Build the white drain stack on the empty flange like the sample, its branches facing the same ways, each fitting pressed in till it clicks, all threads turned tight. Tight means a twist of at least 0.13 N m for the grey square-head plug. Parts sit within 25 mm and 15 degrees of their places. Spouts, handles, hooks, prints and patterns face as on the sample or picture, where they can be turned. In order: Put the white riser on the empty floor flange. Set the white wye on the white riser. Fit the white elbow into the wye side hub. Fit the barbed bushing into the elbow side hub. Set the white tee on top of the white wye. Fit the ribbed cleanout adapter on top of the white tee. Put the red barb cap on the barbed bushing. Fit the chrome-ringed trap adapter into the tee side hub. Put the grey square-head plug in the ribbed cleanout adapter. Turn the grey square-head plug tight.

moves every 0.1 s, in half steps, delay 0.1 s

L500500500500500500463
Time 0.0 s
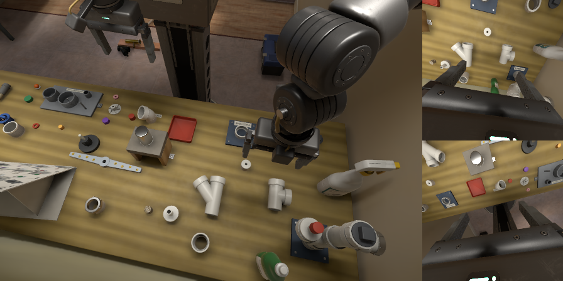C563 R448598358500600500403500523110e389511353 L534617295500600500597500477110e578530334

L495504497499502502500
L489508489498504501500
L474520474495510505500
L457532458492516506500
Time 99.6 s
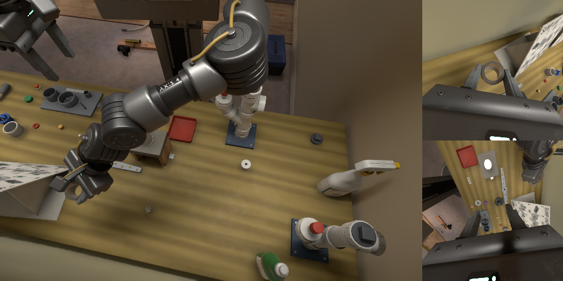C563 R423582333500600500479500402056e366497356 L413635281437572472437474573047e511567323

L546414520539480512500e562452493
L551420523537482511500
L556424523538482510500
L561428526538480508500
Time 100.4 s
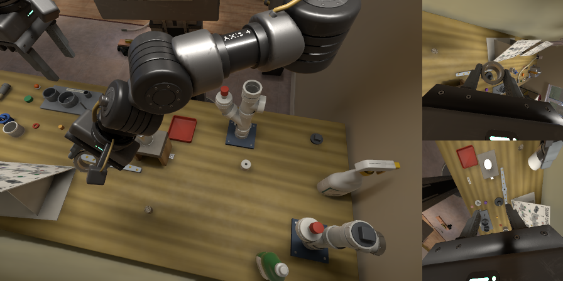C563 R423582333500600500479500402056e366497356 L435605290432573490428438532047e537553322

L578448532540480504500
L580452533538480503500
L582456534539480502500
L584462533539482502500
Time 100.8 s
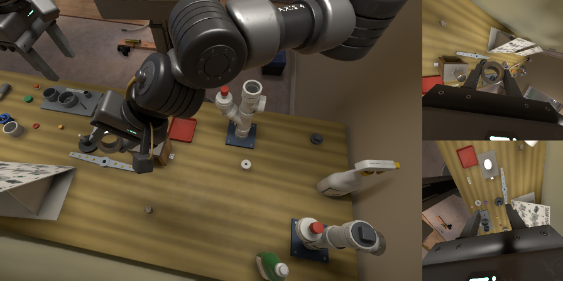C563 R423582333500600500479500402056e366497356 L450595297431572499428431505047e552550325

L586466534540482500500e569488527
L587470536540482500500
L589472537539480497500
L591476536539480497500
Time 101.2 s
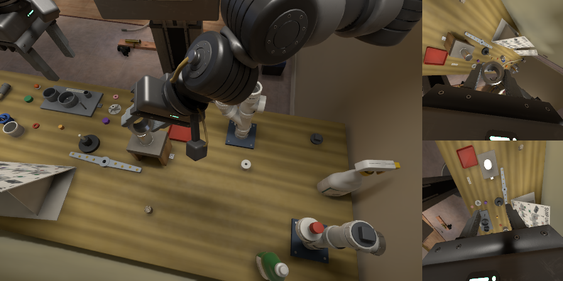C563 R423581333500600500479500402056e366497356 L464589302431572507429433482047e566548331

L591480536539480497500
L591486536540482495500
L592490539541482494500
L590492538541482494500
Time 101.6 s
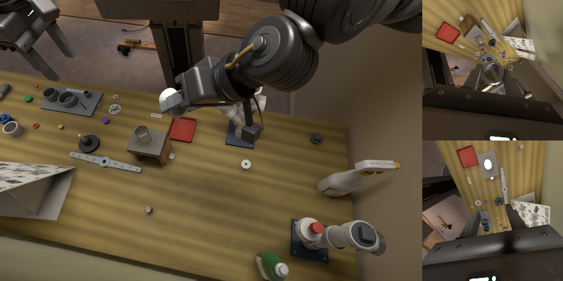C563 R423582333500600500479500402056e366497356 L484585310431570517432444453047e579548338

L592496539541482494500
L590502538539482493500
L590506538538482492500e548492548
L589510537538484490500e545476549
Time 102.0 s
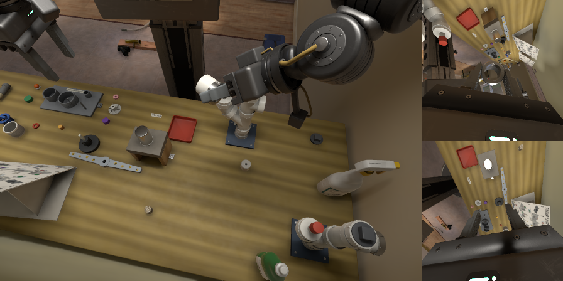C563 R423582333500600500479500402056e366497356 L502584318431567526437462432047e590549346

L589514537539484488500e540468549
L586520538539484488500e536476545
L584524537538484487500e529476541
L582530536538484486500e523478534
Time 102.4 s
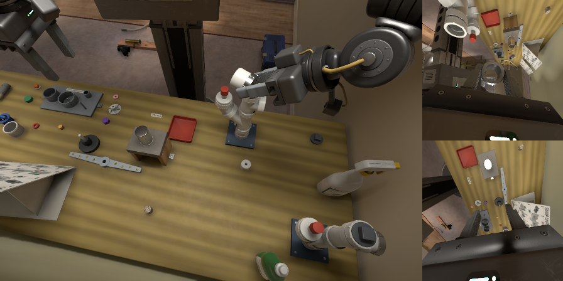C563 R423581333500600500479500402056e366497356 L519588325432564536444486419047e598545356

L579536535537484485500e515476528
L573542534537484485500e508476520
L571548533538484483500e503478513
L565554532538486483500e497484501
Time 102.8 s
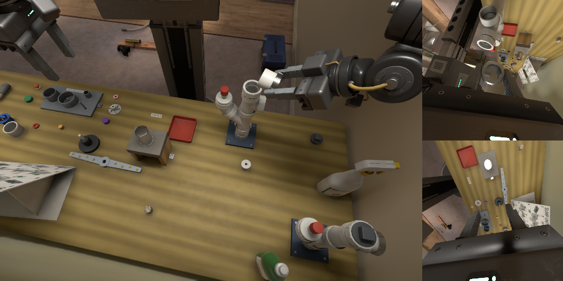C563 R423581333500600500479500402056e366497356 L535595332434561544453513413047e602541362

L558560531536488482500e492496489
L549568527534488481500e486502479
L541574525535488479500e484510474
L530580521535488479500
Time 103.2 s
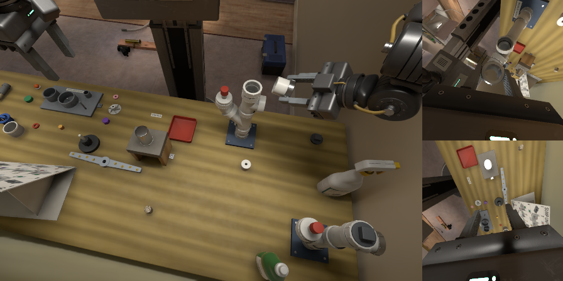C563 R423581333500600500479500402056e366497356 L546607338436556553464539415047e601540361

L522584520536488478500
L510582516533488478500
L503578513530488479500
L496560507521492484500
